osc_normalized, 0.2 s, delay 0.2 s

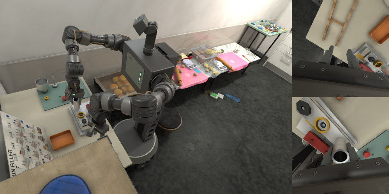R 511 -76 153, 0 0 -100, 87 -49 0, 39. L 486 253 203, 0 0 -100, 43 -90 0, 41. Base. Camera 684 779 1118, -48 -52 -71, -83 53 17

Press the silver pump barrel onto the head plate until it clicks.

[0.000, -0.001, 0.034, 0.000, 0.000, 0.000, 0.48, 0.000, 0.000, 0.000, 0.000, 0.000, 0.000, 0.26, 0.000, 0.000, 0.000]
